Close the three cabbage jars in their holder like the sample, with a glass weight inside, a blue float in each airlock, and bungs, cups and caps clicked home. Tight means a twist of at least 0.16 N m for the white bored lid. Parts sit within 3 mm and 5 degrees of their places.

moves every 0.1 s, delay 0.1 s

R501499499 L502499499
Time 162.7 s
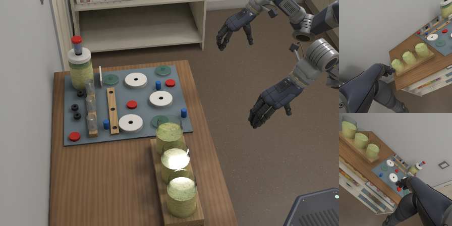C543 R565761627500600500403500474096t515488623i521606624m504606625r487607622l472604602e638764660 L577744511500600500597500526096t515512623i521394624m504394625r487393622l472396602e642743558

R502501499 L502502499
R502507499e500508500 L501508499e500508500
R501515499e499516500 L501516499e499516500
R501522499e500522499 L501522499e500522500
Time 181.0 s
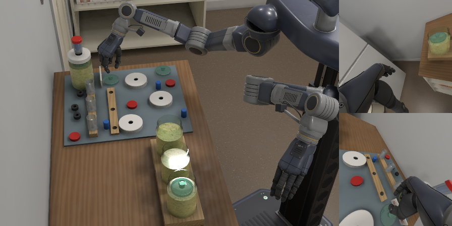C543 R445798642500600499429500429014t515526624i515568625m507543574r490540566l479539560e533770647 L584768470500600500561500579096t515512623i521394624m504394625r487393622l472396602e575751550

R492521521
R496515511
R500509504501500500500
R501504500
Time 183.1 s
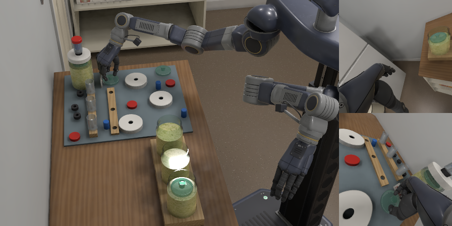C543 R441815650500600500429500429017t515524624i515569625m507543574r490540566l479539560e529767644 L584768470501600500561500579096t515512623i521394624m504394625r487393622l472396602e575751550

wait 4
R502498499
hold
hold
R501500500t500503500i500496500
R501501500t500504500i500495500
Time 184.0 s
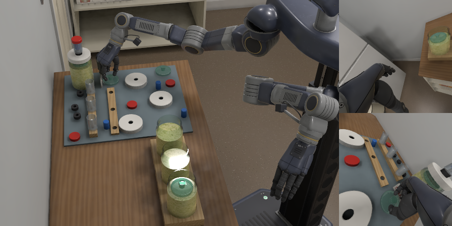C543 R441815650500600500429500429017t515524624i515569625m507543574r490540566l479539560e529767644 L584768470501600500561500579096t515512623i521394624m504394625r487393622l472396602e575751550

Ri500495500
Rt500503500i500495500
Rt500503500i501495500
Rt500503500i501495500
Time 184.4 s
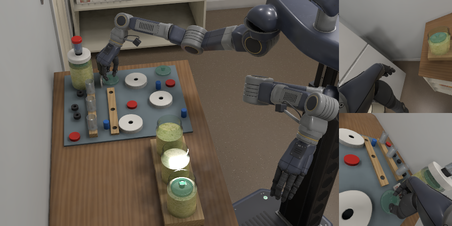C543 R441815650500600500429500429010t515528624i515564625m507543574r490540566l479539560e529767644 L584768470501600500561500579096t515512623i521394624m504394625r487393622l472396602e575751550

Rt500499500i501495500
R502498499t500503500i500496499
R503493497t501508498i501492497m500500498r500500498l500500498
R505487493t501513497i501490496m500500497r500500497
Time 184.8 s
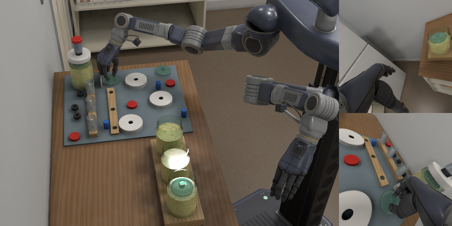C543 R441815650500600500429500429009t515528624i516560626m507543574r490540566l479539560e529767644 L584768470501600500561500579096t515512623i521394624m504394625r487393622l472396602e575751550

R510480485m500500497l501500497
R515476475t501512497i501490497m500500497r500500497e514515505
R518474466i502490497m500500497r500500497l501501497e515516503
R521473460m500500497r500500497e513517499
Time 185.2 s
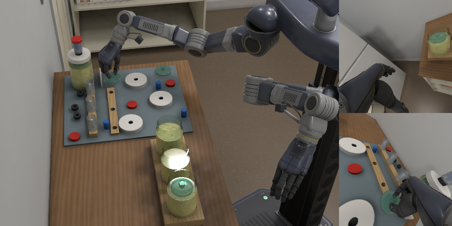C543 R444808644500600500429500429006t515530624i516559625m507543571r490540563l479539557e533772646 L584768470501600500561500579096t515512623i521394624m504394625r487393622l472396602e575751549

R522474457e510515497
R523475455i501489496m500500497r500501497l500500498
R523477454
R523478454t502511497m500500497r500501497l500500498
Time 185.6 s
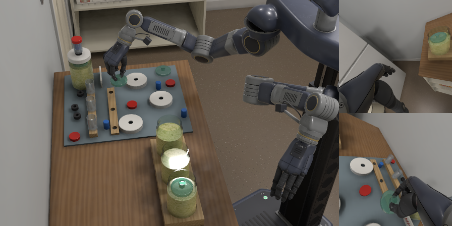C543 R453797625500600501429500430006t515530624i516559625m507544568r490540560l479540554e539779645 L584768470501600500561500579096t515512623i521394624m504394625r487393622l472396602e575751550

R523479454
R523479454m500500497r499501498l500501499e497503493
R524480454e495501493
R524480454e492500491
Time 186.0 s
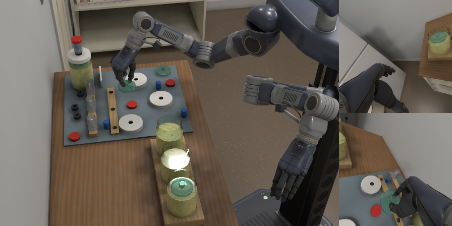C543 R463788605500600500429500430006t515530624i516559625m507544564r490541557l479540552e539783641 L584768470501600500561500579096t515512623i521394624m504394625r487393622l472396602e575751550

R524481454m500501499r500502499l500501499e489499489
R524482453e487497488
R524483453e485495486
R524483453e483493484
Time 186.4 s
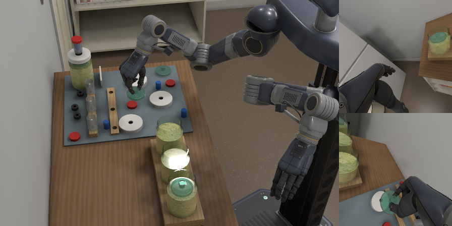C543 R473780584500600500429500429007t515530624i516559625m507544563r490543556l478542551e534782637 L584768470501600500561500579096t515512623i521394624m504394625r487393622l472396602e575751550

R524484453e482492481
R524485453e480490479
R525486452e479487476
R525486452
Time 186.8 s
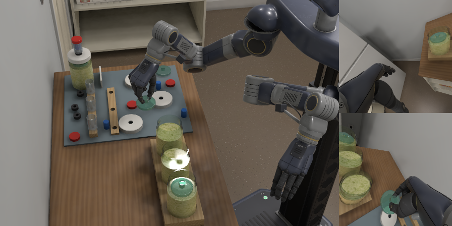C543 R483774564500600500429500429007t515530624i516559625m507545562r490543555l478542551e526778629 L584768470501600500561500579096t515512623i521394624m504394625r487393622l472396602e575751550

R525487452
R525489452
R525491451
R525493452e487485464
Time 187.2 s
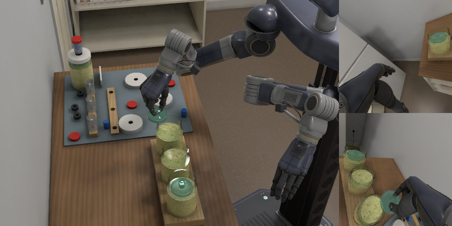C543 R494769543500600500429500429007t515530624i516559625m507545562r490543555l478542551e518772615 L584768470501600500561500579096t515512623i521394624m504394625r487393622l472396602e575751550

R525497453e491487464
R523501455e495491465
R519508463
R514513474
